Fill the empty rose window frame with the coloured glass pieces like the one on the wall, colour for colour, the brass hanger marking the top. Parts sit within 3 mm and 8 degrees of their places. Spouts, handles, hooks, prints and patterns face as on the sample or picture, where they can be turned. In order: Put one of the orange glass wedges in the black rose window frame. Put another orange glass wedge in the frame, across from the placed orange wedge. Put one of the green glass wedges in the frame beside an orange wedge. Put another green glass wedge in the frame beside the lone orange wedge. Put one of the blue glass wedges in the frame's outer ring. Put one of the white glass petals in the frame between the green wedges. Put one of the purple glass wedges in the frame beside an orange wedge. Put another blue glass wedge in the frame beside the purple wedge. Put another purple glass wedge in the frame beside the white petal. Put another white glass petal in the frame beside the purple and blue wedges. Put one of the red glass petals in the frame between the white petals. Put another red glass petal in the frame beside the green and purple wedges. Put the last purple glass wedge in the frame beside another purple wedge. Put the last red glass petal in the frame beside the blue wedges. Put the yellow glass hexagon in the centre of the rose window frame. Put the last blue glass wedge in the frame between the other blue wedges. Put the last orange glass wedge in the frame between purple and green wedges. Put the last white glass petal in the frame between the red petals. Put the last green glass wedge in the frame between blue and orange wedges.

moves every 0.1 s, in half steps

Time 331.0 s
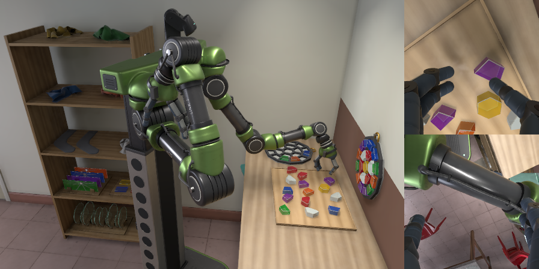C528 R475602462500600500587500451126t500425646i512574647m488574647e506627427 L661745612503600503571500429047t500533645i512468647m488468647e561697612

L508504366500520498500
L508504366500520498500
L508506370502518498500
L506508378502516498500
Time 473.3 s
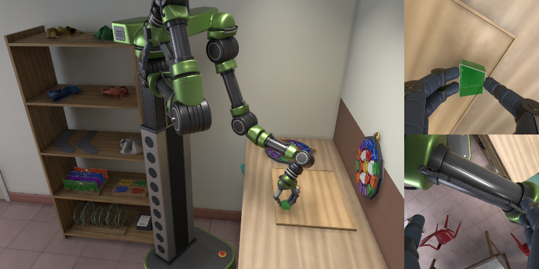C528 R467573508500600500579500439126t500425646i512574647m488574647e493597469 L595747553501600500404501473030t500524645i512477647m488477647e550675618

L533478570495516483500
L545482596495520479500
L552488613494526475500
L555490621496530474500
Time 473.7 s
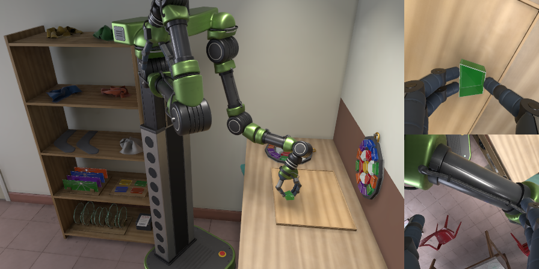C528 R467573508500600500580500439126t500425646i512574647m488574647e493597469 L602743568513599495402512484030t500524645i512477647m488477647e545678627

L558494623500532472500
L558496623502534471500
L556498623504538473500
L556496625506540475500
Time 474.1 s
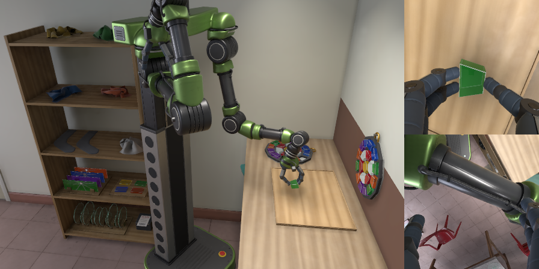C528 R467573508500600500579500439126t500425646i512574647m488574647e493597469 L613743590527596490404528505030t500524645i512477647m488477647e538681635

L556496625509542480500
L556498625514542486500
L556500625517542491500
L554500627518542497500
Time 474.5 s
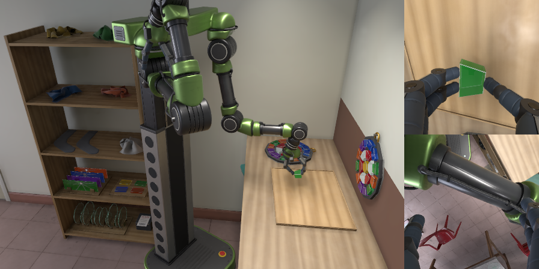C528 R467573508500600500579500439126t500425646i512574647m488574647e493597469 L623742611534593488412536531030t500524645i512477647m488477647e538681639

L554500627519542505500
L552502627520540511500
L552502627521540517500
L552502627519538519500
